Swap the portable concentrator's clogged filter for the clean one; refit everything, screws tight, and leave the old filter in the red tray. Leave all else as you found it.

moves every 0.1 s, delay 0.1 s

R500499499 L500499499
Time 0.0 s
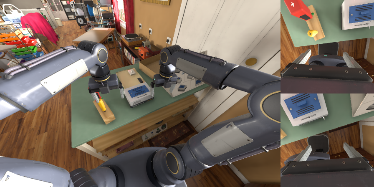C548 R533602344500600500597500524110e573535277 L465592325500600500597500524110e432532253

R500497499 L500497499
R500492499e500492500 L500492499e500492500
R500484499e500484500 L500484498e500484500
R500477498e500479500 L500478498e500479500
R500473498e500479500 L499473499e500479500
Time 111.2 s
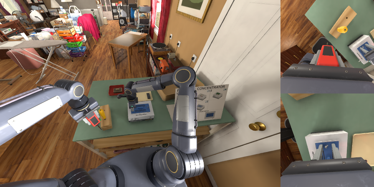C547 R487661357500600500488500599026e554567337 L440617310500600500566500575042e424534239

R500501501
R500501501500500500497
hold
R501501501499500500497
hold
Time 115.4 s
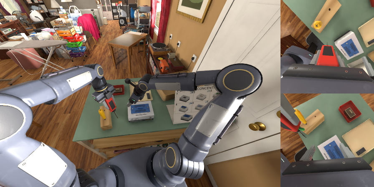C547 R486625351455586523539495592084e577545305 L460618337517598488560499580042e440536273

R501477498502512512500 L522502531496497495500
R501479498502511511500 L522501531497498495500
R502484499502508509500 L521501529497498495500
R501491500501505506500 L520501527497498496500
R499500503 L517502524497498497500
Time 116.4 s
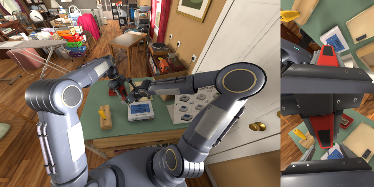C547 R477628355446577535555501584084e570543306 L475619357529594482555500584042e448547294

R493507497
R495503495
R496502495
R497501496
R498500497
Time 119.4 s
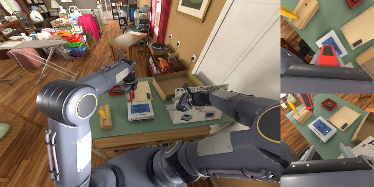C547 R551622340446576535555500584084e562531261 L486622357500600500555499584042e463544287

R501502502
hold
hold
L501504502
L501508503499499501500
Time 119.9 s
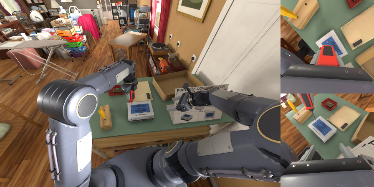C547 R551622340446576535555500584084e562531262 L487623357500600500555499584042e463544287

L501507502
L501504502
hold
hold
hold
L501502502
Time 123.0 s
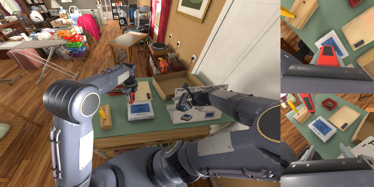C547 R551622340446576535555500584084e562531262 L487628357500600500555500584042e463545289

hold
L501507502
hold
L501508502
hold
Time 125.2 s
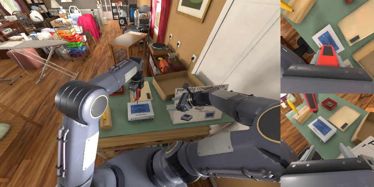C547 R551622340446576535555500584084e562531262 L502620359500600500554500584042e472548291

L542501507
L533501506
L523501504
L515501503
L507503502
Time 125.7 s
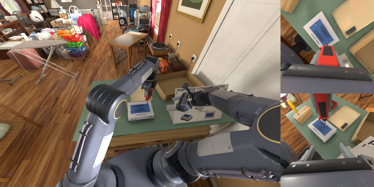C547 R550622340446576535555500584084e562531262 L518620361501600500555500584042e480555294

L503504502
L501504502
L501503502
hold
hold
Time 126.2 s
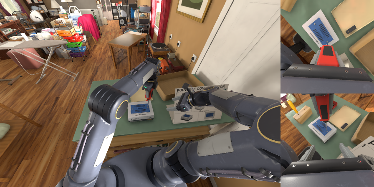C547 R550622340446576535555500584084e562531262 L518622361501600500555499584042e481556295

hold
L501504503
L502507503499501501500
L502507502
L501504502
hold
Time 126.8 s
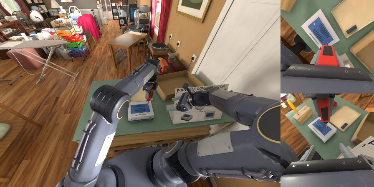C547 R550622340446576535555500584084e562531262 L518625361500600499555501583042e481557296

hold
hold
L502501502
L501503502500499500500
L501506502
L501507502
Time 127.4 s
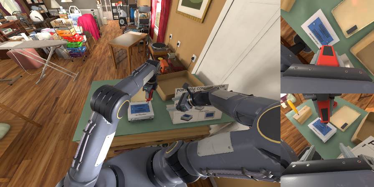C547 R550622340446576535555500584084e562531262 L518626361500600500555500584042e481557296

L501508501500500500500
L501507502
L501509502
L501509502500500500500
hold
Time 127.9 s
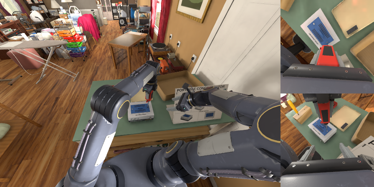C547 R550622340446576535555500584084e562531262 L518627361500600500555500584042e481557296

R501501502
hold
hold
hold
hold
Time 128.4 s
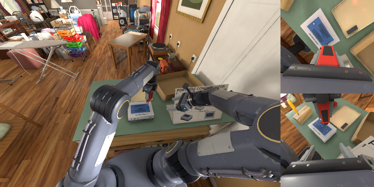C547 R550622340446576535555500584084e562531262 L518627361500600500555500584042e481557296

hold
hold
L501509502
hold
hold
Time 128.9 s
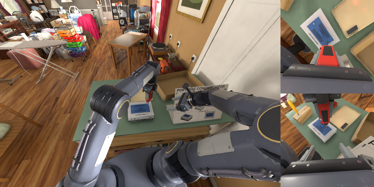C547 R550622340446576535555500584084e562531262 L518627361500600500555500584042e481557296

hold
hold
hold
hold
L501508502
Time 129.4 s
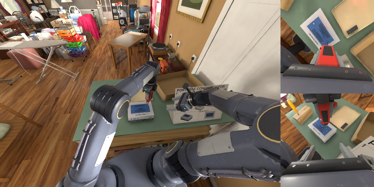C547 R550622340446576535555500584084e562531262 L518627361500600500555500584042e481557296

hold
L501508502
hold
hold
hold
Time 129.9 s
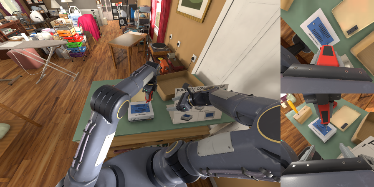C547 R550622340446576535555500584084e562531262 L518628361500600500554500584041e482557296

L501508502
hold
L501509502
hold
hold
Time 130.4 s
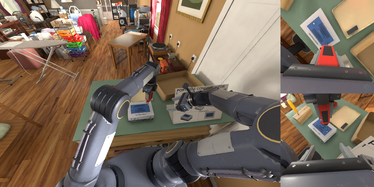C547 R550622340446576535555500584084e562531262 L518628361500600500553500585042e482557296

hold
hold
hold
hold
hold
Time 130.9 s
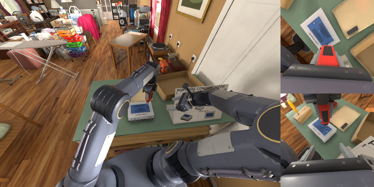C547 R550622340446576535555500584084e562531262 L518628361500600500553500585042e482557296

hold
L501503502500501500500
L501497502500500500500
L501490502500500500500
R500501502 L501482502500500499500
R494500505 L500478503498500496500
R486499511 L499486503495501493500
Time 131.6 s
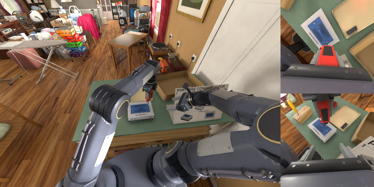C547 R550622340446576535555500584084e562531262 L518623361502600500553499585042e480556295

R477498519 L497492505493501490500
R470497523 L498496504492501489500
R466496524 L498499504492501488500
R467496524 L498500504492501488500
R468496524 L498499504494500490500
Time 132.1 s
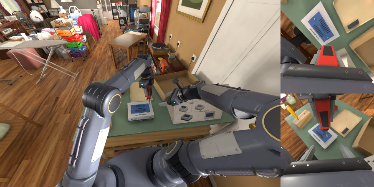C547 R536619350446577535555501584084e569533266 L517620362521597487554500584042e471558302

R468499523 L499499504496500493500
R473510520 L500499503498500496500
R479522516 L501500502
R482526514
R486522513
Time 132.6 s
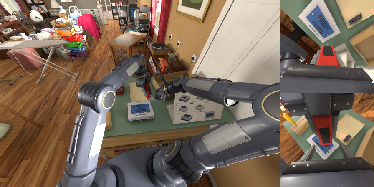C547 R521624359446577535555501584084e581538282 L516619363530594482554499584042e469559303

R494515512
R501509511
R505504510
R505502509
R505501508
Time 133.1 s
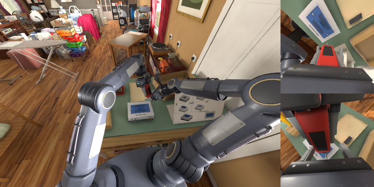C547 R519629364446577535554501584084e584542289 L516619363530594483554499584042e468559303

R504501506
hold
R502501501
R500499495
R499495489
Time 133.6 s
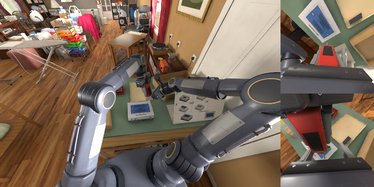C547 R520629366446576535555500584084e584541289 L516619362530594482554499584042e468559303

R505486484
R512478483
R510484488
hold
hold
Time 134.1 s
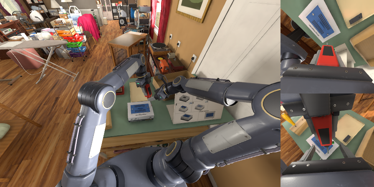C547 R523621358446576535555500584084e577536277 L516619363529594482554499584042e469559304

hold
R511501494
R524501485
R535501477
R540502474e465490469 L499500502500501500500
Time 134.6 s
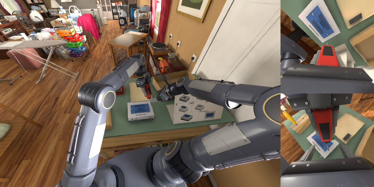C547 R529622354446576535555500584084e571533269 L516619363529594482554499584042e469559303

R543502472 L487501501501503501500
R543502471 L472502500502506502500
R543501471 L458502499503509503500
R543502472 L449502498504511504500
R539502474 L445502498505512505500
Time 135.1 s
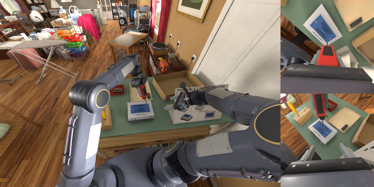C547 R552621338446576536555500584084e559531261 L502620362524595483563498578042e460553300

R533502478 L445502498505512505500
R525502484 L445502498505512504500
R518503490 L443502498505512504500
R509502496 L444502498505512505500
L445502498505512505500
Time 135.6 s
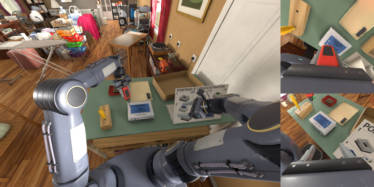C547 R565622328446576535555500584084e558531262 L472621360514598489579496562042e447546293

L446502498504512504500
L444502498505512504500
L445501498505511504500
L446501498505511505500
L454502499504510504500
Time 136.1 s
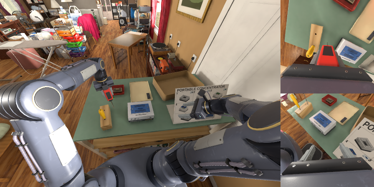C547 R565622328446576535555500584084e558531262 L442622358505600496590497543042e435543286

L463503499503508503500
L477505500502505502500
L490508501
L499508501
L501507502
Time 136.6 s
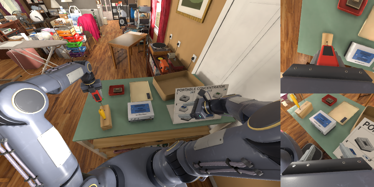C547 R565622328446576535555500584084e558531262 L428625357501600500594499533042e431543284

L501505502
L501504501
hold
hold
hold
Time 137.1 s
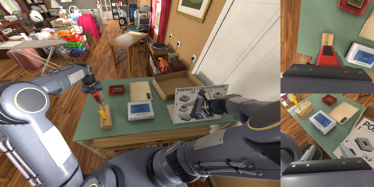C547 R565622328446576535555500584084e558531262 L428627357501600500594499534042e431543285

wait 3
L501503500500501501500
L502506499
L502507499
L501507501
L500507502
